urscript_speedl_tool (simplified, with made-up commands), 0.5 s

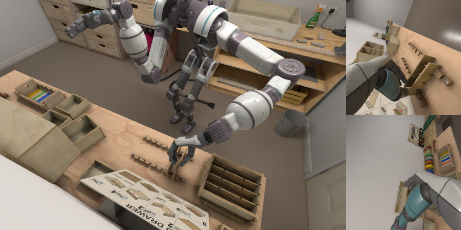R -378 311 741, -3 -7 -100, -95 32 1, 119, tips 21 -14 152, 30 130 154, 6 130 155. L 48 744 325, -26 82 -52, 90 0 -44, 15, tips 21 -40 153, 30 -75 155, 5 -75 154. Base. Camera 849, 2 77 64, 100 -3 0

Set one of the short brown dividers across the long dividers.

right: speedl(in_tool([0.000, 0.000, 0.000, 0.00, 0.00, 0.00]), a=5)
right: rq_move(0)
right: set_thumb([0.000, 0.000, 0.000])
right: set_index([0.000, 0.000, 0.000])
right: set_middle([0.000, 0.000, 0.000])
left: speedl(in_tool([0.011, -0.001, 0.014, 0.00, 0.00, 0.00]), a=5)
left: rq_move(223)
left: set_thumb([0.000, 0.000, 0.000])
left: set_index([0.000, 0.000, 0.000])
left: set_middle([0.000, 0.000, 0.000])
set_base([0.000, 0.000, 0.000])
